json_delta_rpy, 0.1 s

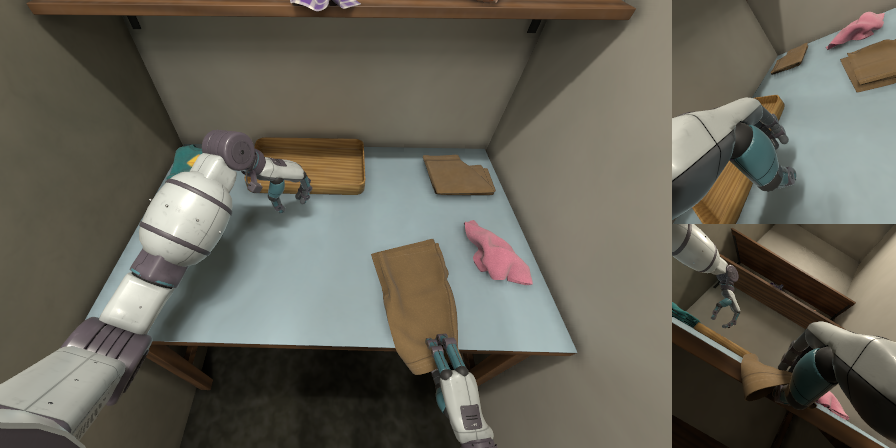R 345 -199 815, 85 16 -50, 49 10 86, 26, tips 22 35 154, 30 81 155, 6 82 155. L 700 176 902, 0 0 -100, -68 74 0, 45, tips 21 -26 153, 30 -91 155, 6 -91 155. Base. Camera 125 6 1528, 63 5 -78, 8 -100 0

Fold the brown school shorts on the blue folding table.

{"right": {"position": {"x": -0.9, "y": -0.1, "z": -0.8}, "grip": 0.14, "thumb": {"thumb_x": 0.1, "thumb_y": 1.1, "thumb_z": 0.0}, "index": {"index_x": 0.0, "index_y": -2.1, "index_z": 0.0}}}
